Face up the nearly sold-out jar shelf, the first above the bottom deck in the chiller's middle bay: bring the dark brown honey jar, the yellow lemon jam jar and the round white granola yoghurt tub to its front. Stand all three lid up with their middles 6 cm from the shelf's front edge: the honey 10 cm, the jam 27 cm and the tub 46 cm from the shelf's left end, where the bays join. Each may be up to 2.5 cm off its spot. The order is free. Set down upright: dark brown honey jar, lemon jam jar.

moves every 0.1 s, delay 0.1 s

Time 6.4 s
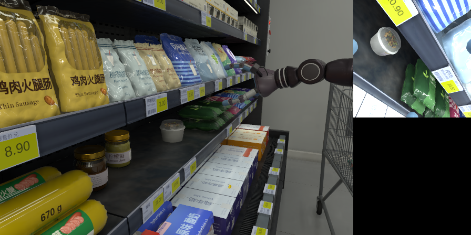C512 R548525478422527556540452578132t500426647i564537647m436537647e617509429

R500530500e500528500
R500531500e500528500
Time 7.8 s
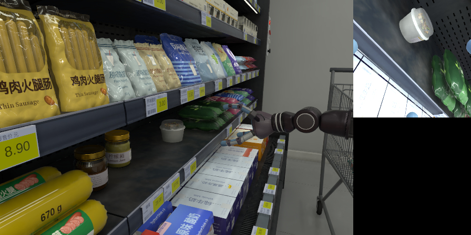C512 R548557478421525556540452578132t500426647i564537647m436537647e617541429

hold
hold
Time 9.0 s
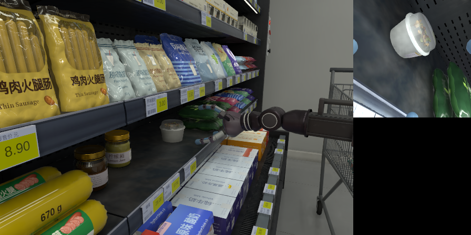C512 R526559494422527556540451578132t500426647i564537647m436537647e597542443

R477501516
R488501509
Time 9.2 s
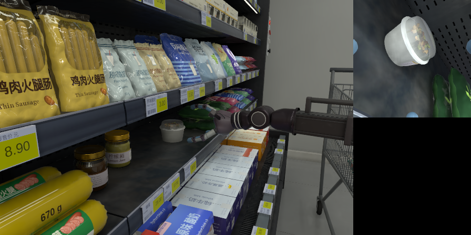C512 R520559498422527556540452578132t500426647i564537647m436537647e588542449

hold
R499500501
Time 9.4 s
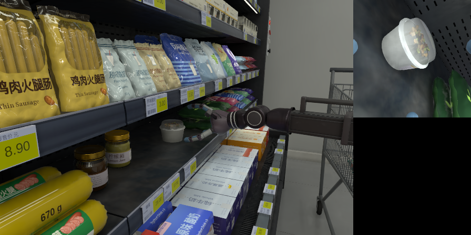C512 R518559499422527556539452578132t500426647i564537647m436537647e587542450

hold
hold
R495500503
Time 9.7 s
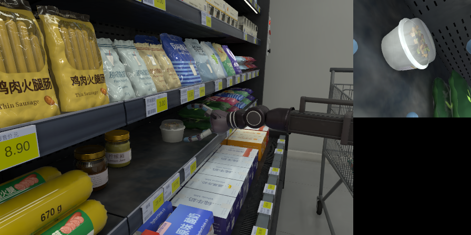C512 R518559499422527556539452578132t500426647i564537647m436537647e587542450

R489501507
R478502515500500499500
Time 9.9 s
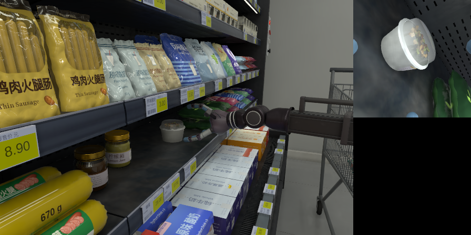C512 R517559500422527556539452578132t500426647i564537647m436537647e585542451

R469503521499500499500
R463503526499500499500
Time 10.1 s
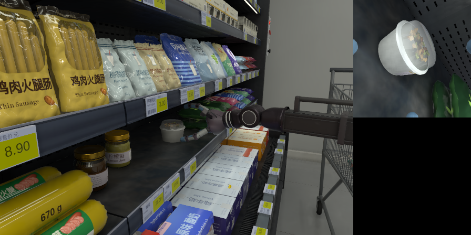C512 R514559502422528556539452578132t500426647i564537647m436537647e584542452

R461504527499500499500
R465503524499500499500
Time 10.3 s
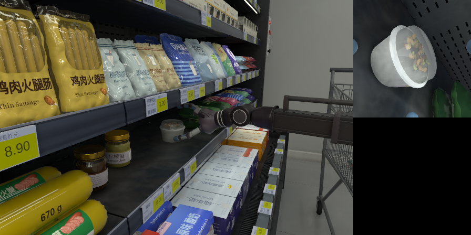C512 R507560507422529556539452579132t500426647i564537647m436537647e577542457

R471503520499500499500
R480502514
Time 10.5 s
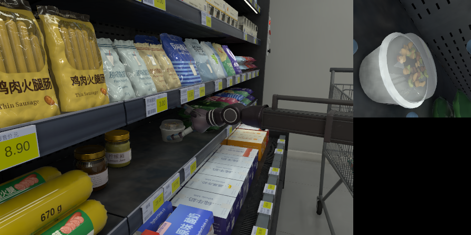C512 R501561511422530556538452579132t500426647i564537647m436537647e571542461

R487502510
R493501505
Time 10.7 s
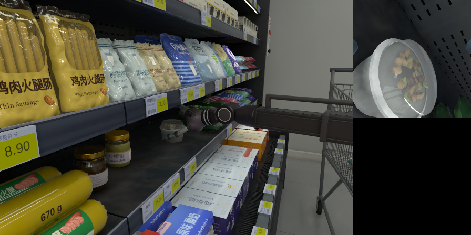C512 R497561514423530555538453579132t500426647i564537647m436537647e565542465

hold
hold
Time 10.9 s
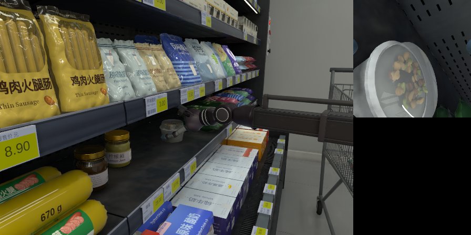C512 R496561514422530556538453579132t500426647i564537647m436537647e564543466

hold
Rt500504500m504497500
R500500500500500499500t500507501m510494502
Rm510494502
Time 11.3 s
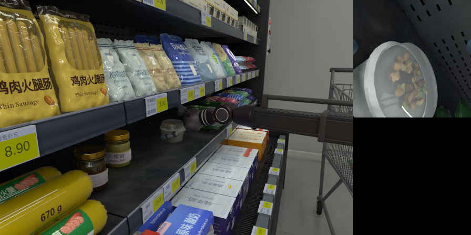C512 R496561514422530556538453579131t500427647i564537647m437536647e564543466

Rt500506501m510494502
Rt500505500m510494501
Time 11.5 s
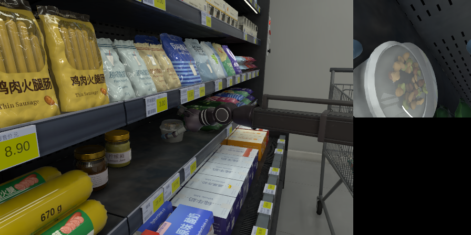C512 R496561514423530556538452579121t500432648i564537647m445532648e564543466

Rt500504500m510494501
Rt500504500m510495501
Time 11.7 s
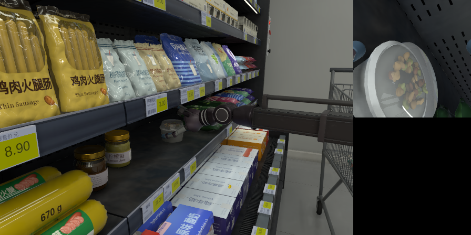C512 R497562514423530556538452579115t500436648i564537647m449529649e564543466

Rt500504500m510495500
Rm511495500
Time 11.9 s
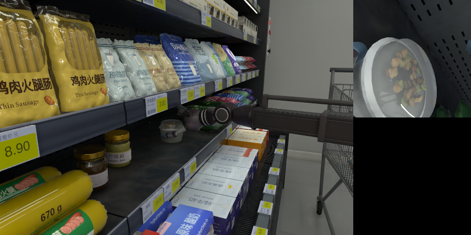C512 R496562514423530556538452579113t500436648i564537647m452527649e564543466

Rt500505500
Rt500506500
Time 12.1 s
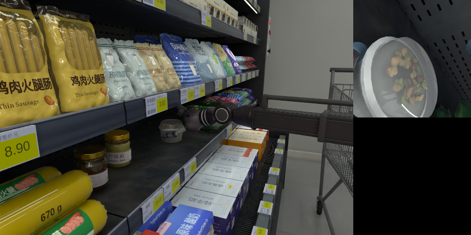C512 R496562514423530556538452579111t500436647i564537647m455528649e564543466

Rt500508500
Rt500509501
